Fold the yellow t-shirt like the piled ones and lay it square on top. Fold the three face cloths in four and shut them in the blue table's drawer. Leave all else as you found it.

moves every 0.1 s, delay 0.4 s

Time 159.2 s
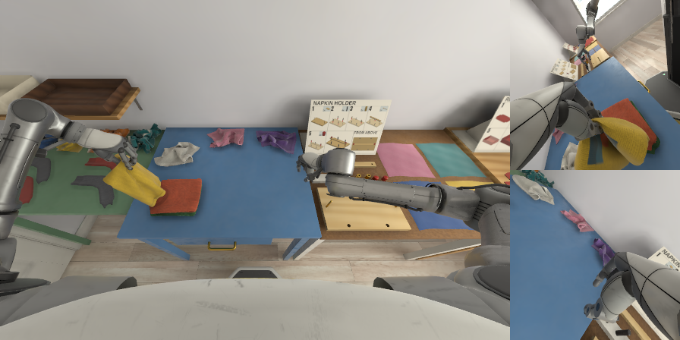C555 R551653354500600500466500594024t514523634i516578635m507547580r489543571e635588284 L386621343503600500401503488000t517459635i527445636m506445637r489448631e358595260 E500554

Lt503478492
Lt503478492
Lt503478492
Lt503478492
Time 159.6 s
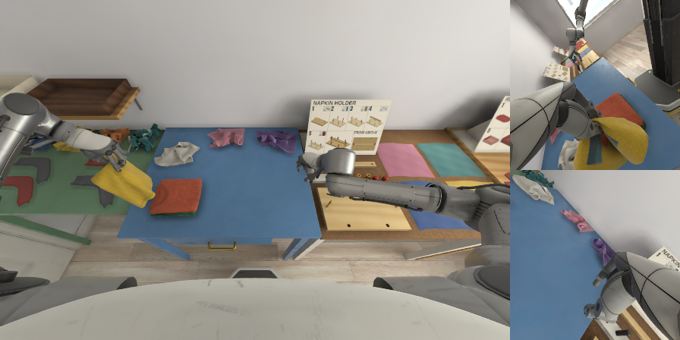C555 R551653354500600500466500594024t514523634i516578635m507547580r489543571e635588284 L375623342500600500400500498000t517459635i527445636m506445637r489448631e354587261 E500554

Lt503478492
L501498499500501500500t503478492
L502498499t503478492
Lt503478492
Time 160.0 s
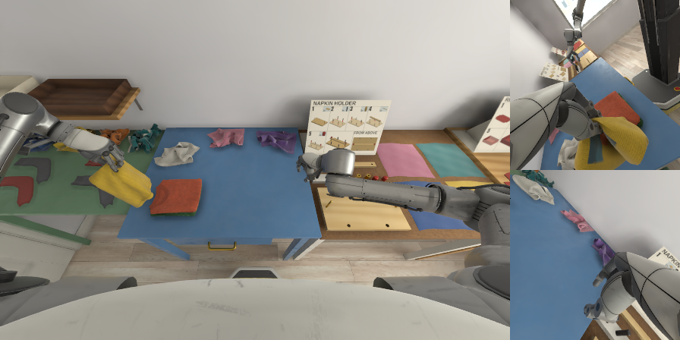C555 R551653354500600500466500594024t514523634i516578635m507547580r489543571e635588284 L374623342500600499400500499000t517459635i527445636m506445637r489448631e354586261 E500554

Lt503478492
Lt503478492
Lt503478492
Lt503478492
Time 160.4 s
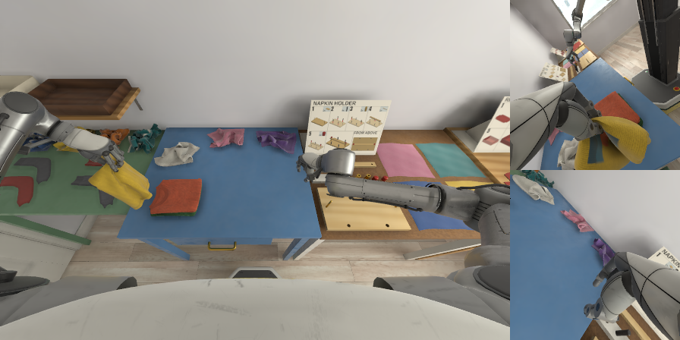C555 R551653354500600500466500594024t514523634i516578635m507547580r489543571e635588284 L374623342500600499400500500000t517459635i527445636m506445637r489448631e354586261 E500554

Lt503478492
Lt503478492
Lt503478492
Lt503478492
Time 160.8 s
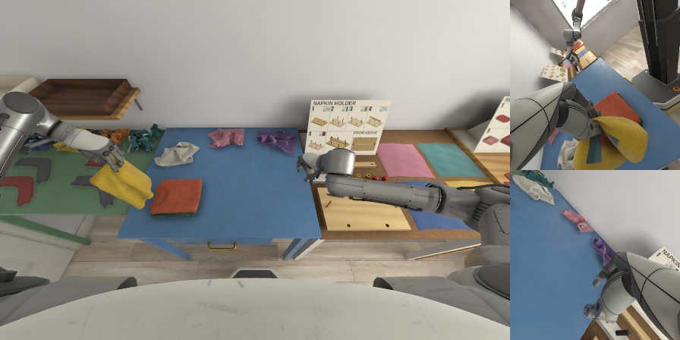C555 R551653354500600500466500594024t514523634i516578635m507547580r489543571e635588284 L374623342500600499400500500000t517459635i527445636m506445637r489448631e354586261 E500554

Lt503478492
Lt503478492
Lt503478492
Lt503478492
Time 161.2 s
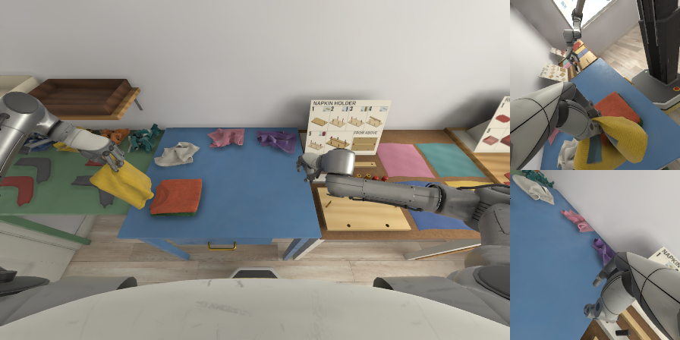C555 R551653354500600500466500594024t514523634i516578635m507547580r489543571e635588284 L374623342500600499400500500000t517459635i527445636m506445637r489448631e354586261 E500554

Lt503478492
Lt503478492
Lt503478492
Lt503478492
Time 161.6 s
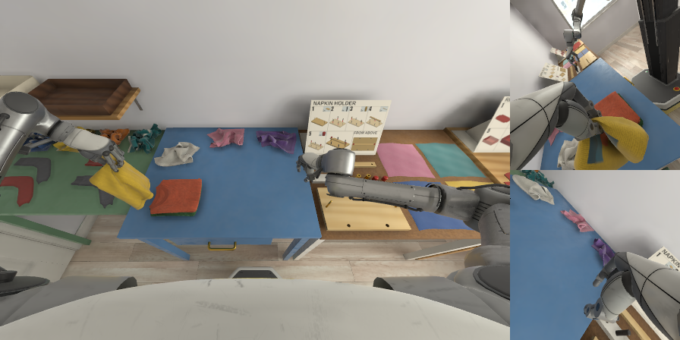C555 R551653354500600500466500594024t514523634i516578635m507547580r489543571e635588284 L374623342500600499400500500000t517459635i527445636m506445637r489448631e354586261 E500554

Lt503478492
Lt503478492
Lt503478492
Lt503478492
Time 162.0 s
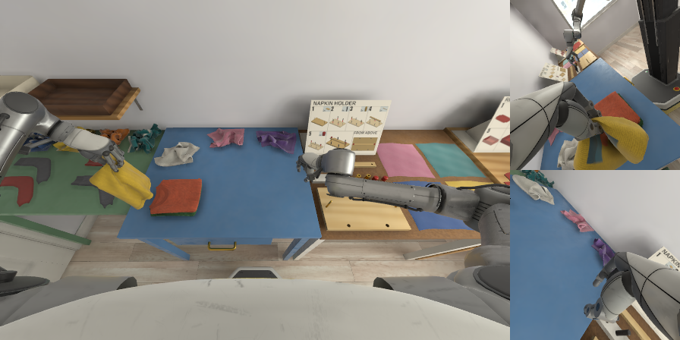C555 R551653354500600500466500594024t514523634i516578635m507547580r489543571e635588284 L374623342500600499400500500000t517459635i527445636m506445637r489448631e354586261 E500554

Lt503478492
Lt503478492
Lt503478492
L504499499500500503500t503478492
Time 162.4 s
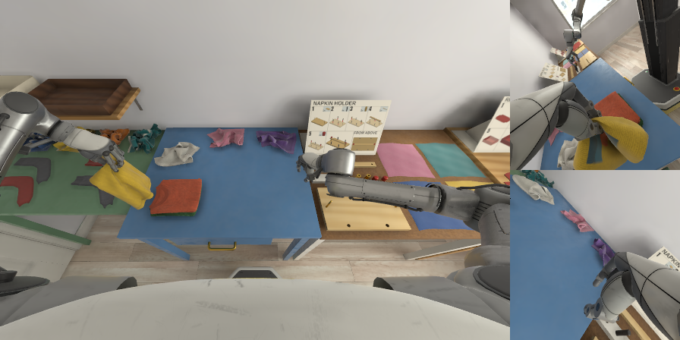C555 R551653354500600500466500594024t514523634i516578635m507547580r489543571e635588284 L374623342500600499400500500000t517459635i527445636m506445637r489448631e354586261 E500554

L508499499500500507500t503478492
L511500499501499509500t503478492
L513500499501499509500t503478492
L513501499500500509500t503478492
L513502499500500509500t503478492
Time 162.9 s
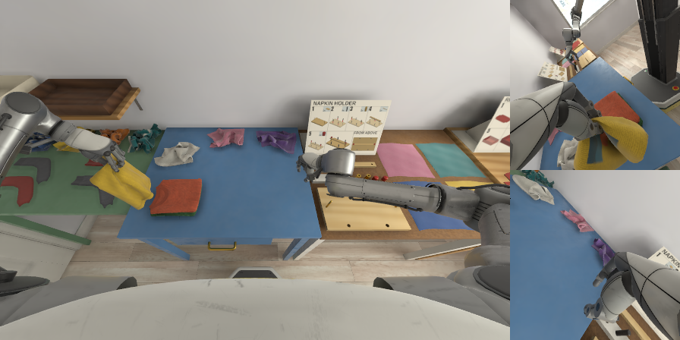C555 R551653354501600500466500594024t514523634i516578635m507547580r489543571e635588284 L375623342497600499400497500000t517459635i527445636m506445637r489448631e354586261 E500554

L513503499501500509500t503478492
L514503499501500509500t503478492
L514504499500500509500t503478492
L514507499500500508500t503478492
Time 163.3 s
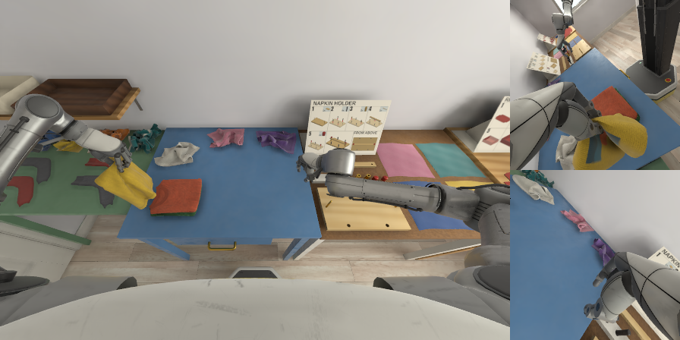C555 R551653354500600500466500594024t514523634i516578635m507547580r489543571e635588284 L379624343483599499401483499000t517459635i527445636m506445637r489448631e354586262 E500554

L514508499500500508500t503478492
L514509499500500507500t503478492
L513509499501500507500t503478492
L513509499501500507500t503478492
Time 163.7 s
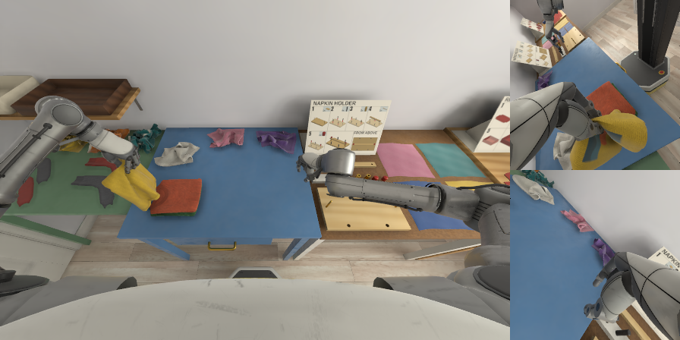C555 R551653354500600500466500594024t514523634i516578635m507547580r489543571e635588284 L384626343470595500405470499000t517459635i527445636m506445636r489448631e355586263 E500554

L514508499500500507500t503478492
L514507499500500507500t503478492
L514507499500501506500t503478492
L515507499500501506500t503478492
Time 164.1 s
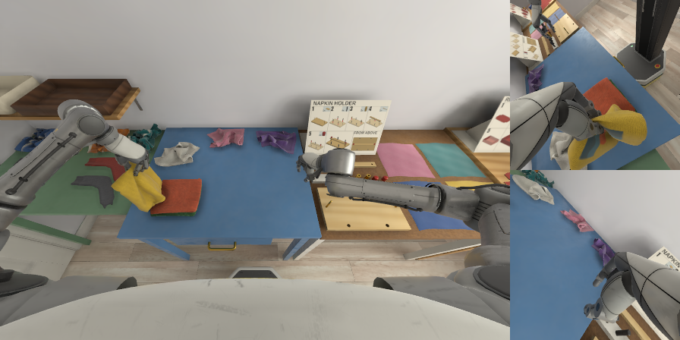C555 R551653354500600500466500594024t514523634i516578635m507547580r489543571e635588284 L389630343460592500408460499000t517459635i527445636m506445636r489448631e356588265 E500554

L514507498500500506500t503478492
L514507499500500506500t503478492e506503512
L515507499500500506500t503478492e503497513
L515506499500500506500t503478492e504497513
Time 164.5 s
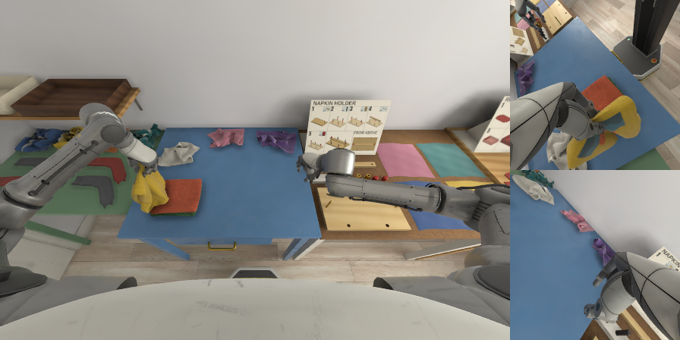C555 R551653354500600500466500594024t514523634i516578635m507547580r489543571e635588284 L394634343451587500413451500000t517459635i527445636m506445636r489448631e359591269 E500554

L515505499501500505500t503478492
L515506499501500505500t503478492
L510504499t503478492
Lt503478492
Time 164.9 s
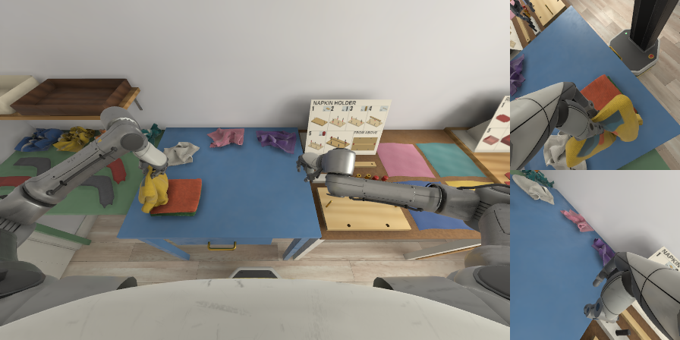C555 R551653354500600500466500594024t514523634i516578635m507547580r489543571e635588284 L400637343443582500418443500000t517459635i527446636m506445636r489448631e361591273 E500554

L501499499500500500500t503478492
L500499498t503478492
Lt503478492
Lt503478492
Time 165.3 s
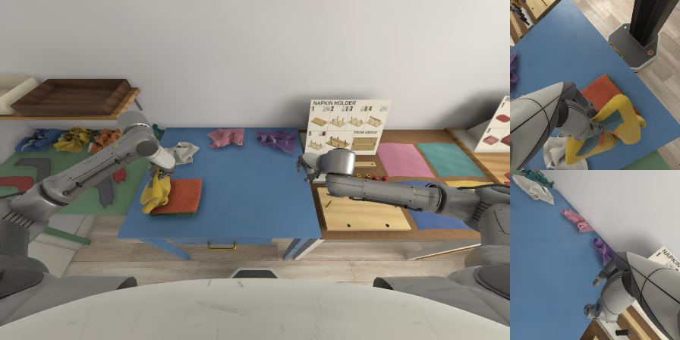C555 R551653354500600500466500594024t514523634i516578635m507547580r489543571e635588284 L405639343439579500421439499000t517459635i527446636m506445636r489448631e363593277 E500554

Lt503478492
Lt503478492
L500499499500500501500t503478492
Lt503478492
Lt503478492
Lt503478492
Lt503478492
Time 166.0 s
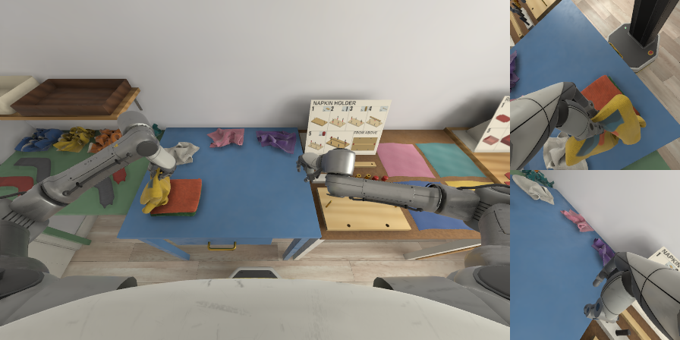C555 R551653354500600500466500594024t514523634i516578635m507547580r489543571e635588284 L405639342439579500421439499000t517459635i527446636m506445636r489448631e363593277 E500554

L500498499500500499500t503478492
L497492499500500497500t503478492e494488501
L493486499500500495500t503478492e487477498
L491483499500500494500t503478492e487476497
L490483498500500494500t503478492e490484494
L489484498499500494500t503478492
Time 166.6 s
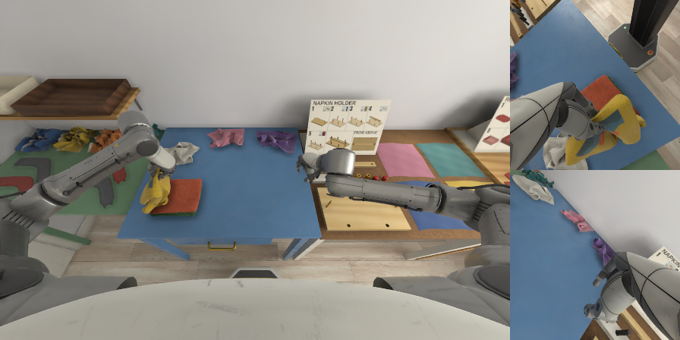C555 R551653354500600500466500594024t514523634i516578635m507547580r489543571e635588284 L405639343439579500421439499000t517459635i527446636m506445636r489448631e363593277 E500554

L489485499499500493500t503478492
L487486500500500493500t503478492
L486487499500500493500t503478492
L485489498500500493500t503478492
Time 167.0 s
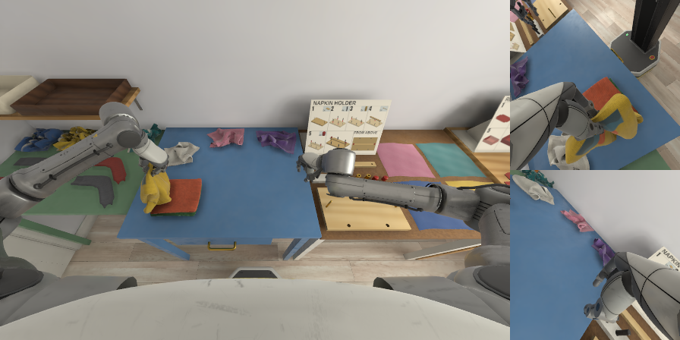C555 R551653354500600500466500594024t514523634i516578635m507547580r489543571e635588284 L401632342446584500416446499000t517459635i527446636m506445636r489448631e358584275 E500554

L484490498500500494500t503478492
L483492499500500496500t503478492
L483493499500500496500t503478492
L483494499500500497500t503478492
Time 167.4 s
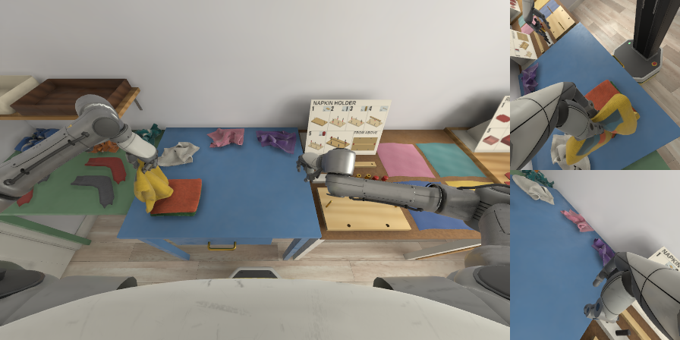C555 R551653354500600500466500594024t514523634i516578635m507547580r489543571e635588284 L396627342455589500411455500000t517459635i527445636m506445636r489448631e355579271 E500554

L483494499500500497500t503478492
L483495499500500497500t503478492
L483495499500500497500t503478492
L483497498500500497500t503478492
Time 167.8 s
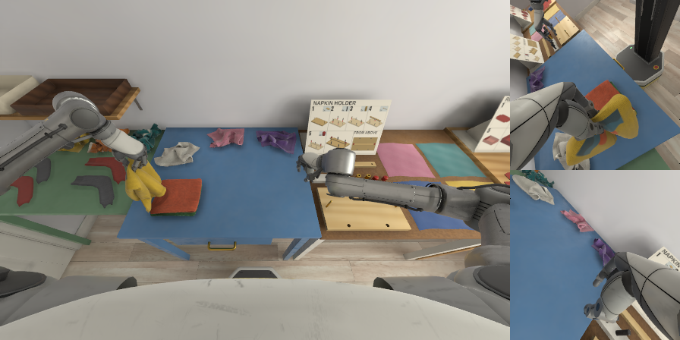C555 R551653354500600500466500594024t514523634i516578635m507547580r489543571e635588284 L389624343462592500408462500000t517459635i527445636m506445636r489448631e352576267 E500554

L482497498500500497500t503478492
L482497499500500498500t503478492
L483498499500500499500t503478492
L484500498500500499500t503478492
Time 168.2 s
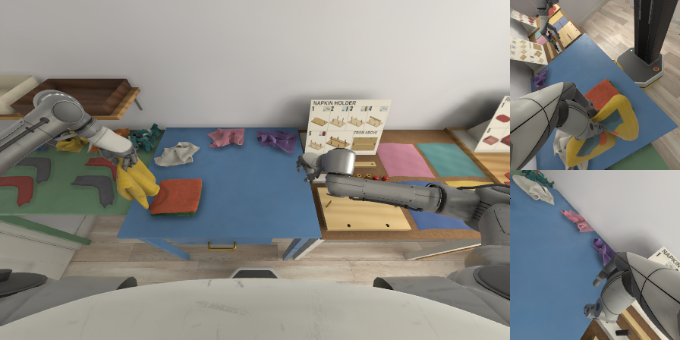C555 R551653354500600500466500594024t514523634i516578635m507547580r489543571e635588284 L381623343466594500406466500000t517459635i527445636m506445636r489448631e350573264 E500554

L483500498500500499500t503478492
L483500499500500499500t503478492
L483500499500500499500t503478492
L483501499500500499500t503478492
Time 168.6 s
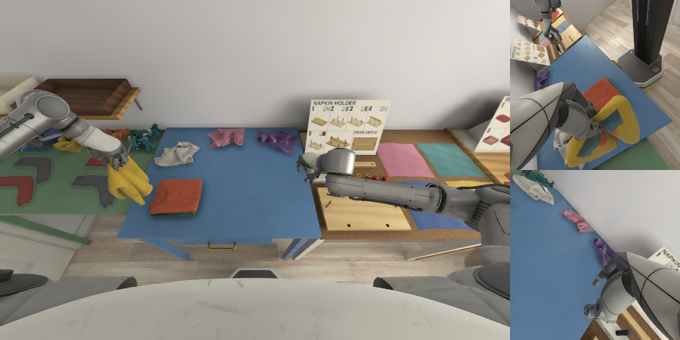C555 R551653354500600500466500594024t514523634i516578635m507547580r489543571e635588284 L374622342469595500405469500000t517459635i527445636m506445636r489448631e349571261 E500554

L483502499500500499500t503478492
L484502498500500499500t503478492
L485502498500500499500t503478492
L491501498t503478492
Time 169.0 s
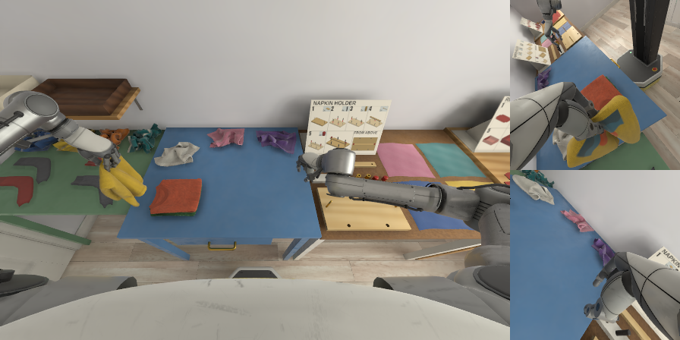C555 R551653354500600500466500594024t514523634i516578635m507547580r489543571e635588284 L366623342471596500404471500000t517459635i527445636m506445636r489448631e349570260 E500554

L498500499t503478492
Lt503478492
Lt503478492
Lt503478492
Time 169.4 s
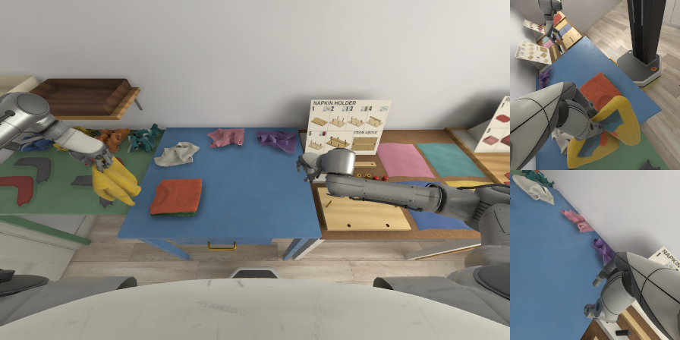C555 R551653354500600500466500594024t514523634i516578635m507547580r489543571e635588284 L359625342473596500404473500000t517459635i527445636m506445636r489448631e349570260 E500554

Lt503478492
Lt503478492
Lt503478492
Lt503478492
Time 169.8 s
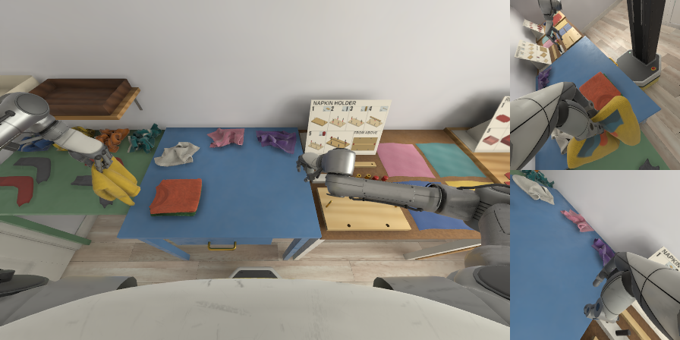C555 R551653354500600500466500594024t514523634i516578635m507547580r489543571e635588284 L359625342473596500404473500000t517459635i527445636m506445636r489448631e349570260 E500554

Lt503478492
Lt503478492
Lt503478492
Lt503478492
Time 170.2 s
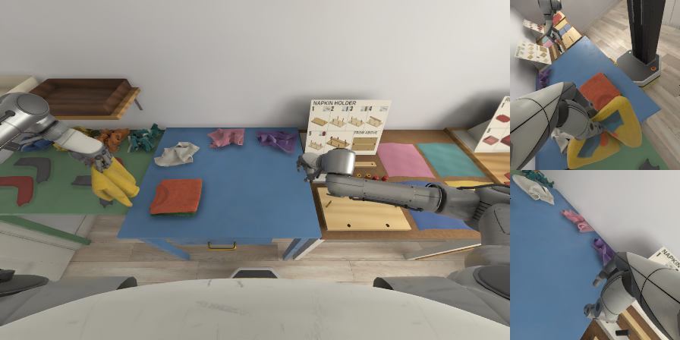C555 R551653354500600500466500594024t514523634i516578635m507547580r489543571e635588284 L359625342473596500404473500000t517459635i527445636m506445636r489448631e349570260 E500554

Lt503478492
Lt503478492
Lt503478492
Lt503478492
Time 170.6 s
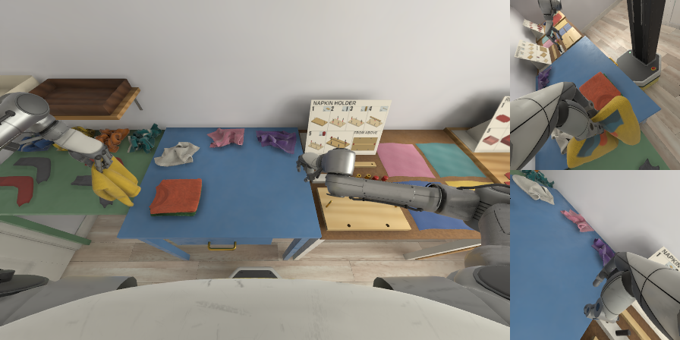C555 R551653354500600500466500594024t514523634i516578635m507547580r489543571e635588284 L359625342473596500404473500000t517459635i527445636m506445636r489448631e349570260 E500554

Lt503478492
Lt503478492
L504498499500499499500t503478492
L512497499500498498500t503478492
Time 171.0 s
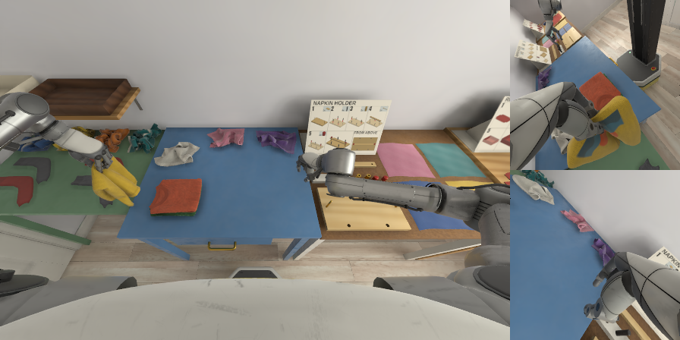C555 R551653354500600500466500594024t514523634i516578635m507547580r489543571e635588284 L359625342473596500404473500000t517459635i527445636m506445636r489448631e349570260 E500554

L519495498501497497500t503478492
L523495498501496496500t503478492
L523495498501496496500t503478492
L523496499500496496500t503478492
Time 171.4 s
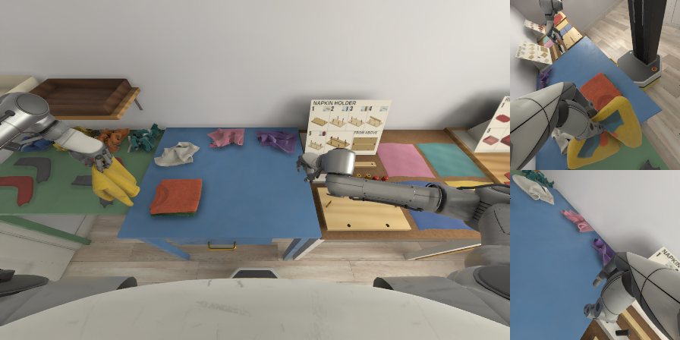C555 R551653354500600500466500594024t514523634i516578635m507547580r489543571e635588284 L360625343474597499403474499000t517459635i527445636m506445636r489448631e349570260 E500554

L523496498500496497500t503478492
L523497498501496497500t503478492
L523497498501497496500t503478492
L523497498501497496500t503478492
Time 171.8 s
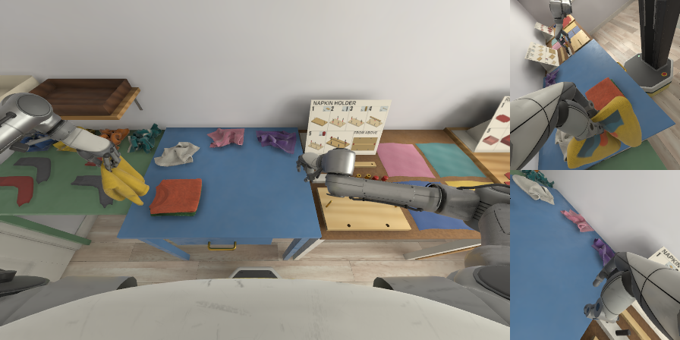C555 R551653354500600500466500594024t514523634i516578635m507547580r489543571e635588284 L369623342479598499402479494000t517459635i527445636m506445636r489448631e349571259 E500554

L523497498500497497500t503478492
L523498498500497497500t503478492
L523498498501497497500t503478492
L523498497501496497500t503478492
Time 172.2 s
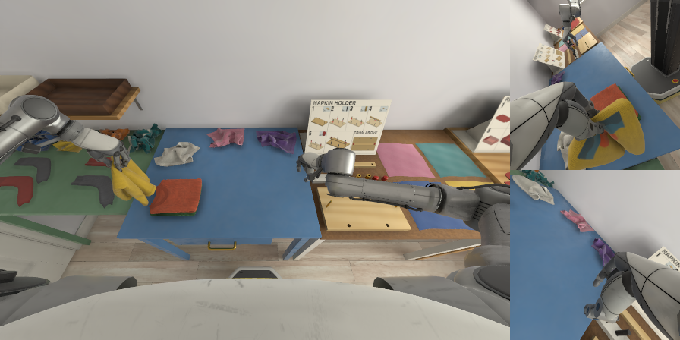C555 R551653354500600500466500594024t514523634i516578635m507547580r489543571e635588284 L379623342484599498402484488000t517459635i527445636m506445637r489448631e349573258 E500554

L523499497501496497500t503478492
L523499496501496497500t503478492
L523499496501496497500t503478492
L523499496501496498500t503478492
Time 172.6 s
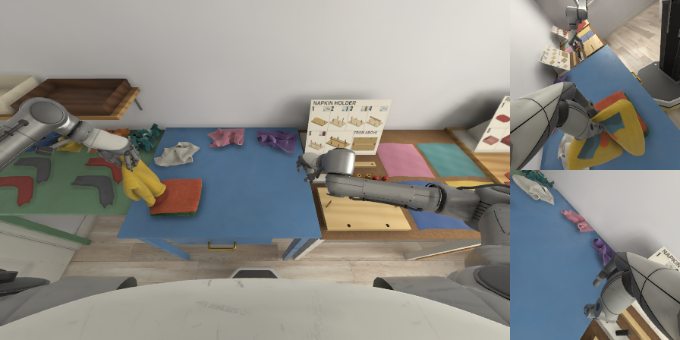C555 R551653354500600500466501594024t514523634i516578635m507547580r489543571e635588284 L389622341488599498402488484000t517459635i527445636m506445637r489448631e349575257 E500554

L523500496500495498500t503478492
L523500496501495498500t503478492
L523500496501496498500t503478492
L523499495501496498500t503478492
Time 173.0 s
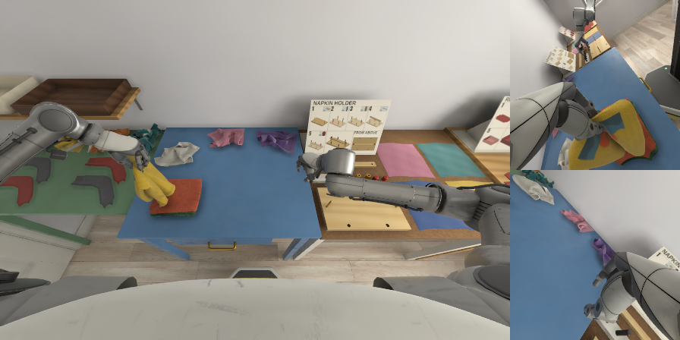C555 R551653354500600500466500594024t514523634i516578635m507547580r489543571e635588284 L398622340492600499403492478000t517459635i527445636m506445637r489448631e350577257 E500554

L522499495501496498500t503478492
L522500495501496498500t503478492
L523501495501496498500t503478492
L523501494501496498500t503478492
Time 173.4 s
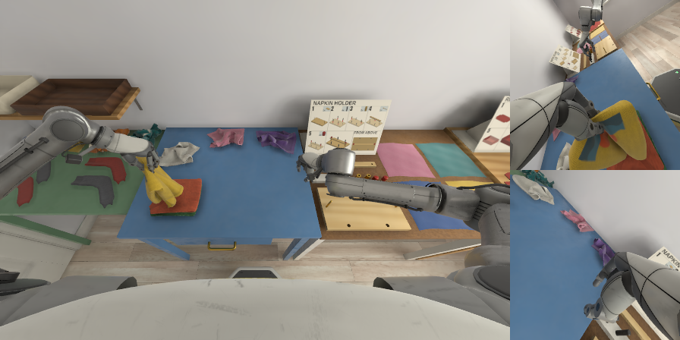C555 R551653354500600500466500594024t514523634i516578635m507547580r489543571e635588284 L408623339494600499404494471000t517459635i527445636m506445637r489448631e351580256 E500554

L522500494501496498500t503478492
L522500494500496498500t503478492
L523501495501496497500t503478492
L523501495501496497500t503478492
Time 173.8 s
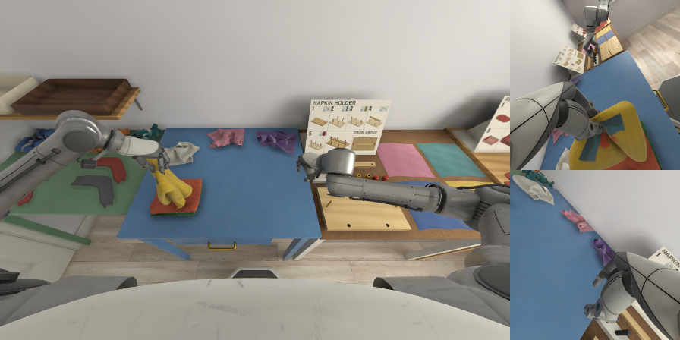C555 R551653354500600500466500594024t514523634i516578635m507547580r489543571e635588284 L418623338497600500406497465000t517459635i527445636m506445637r489448631e352583257 E500554

L522501494501495498500t503478492e509517503
L522501495501495498500t503478492
L523501495501495498500t503478492
L522502495501495499500t503478492
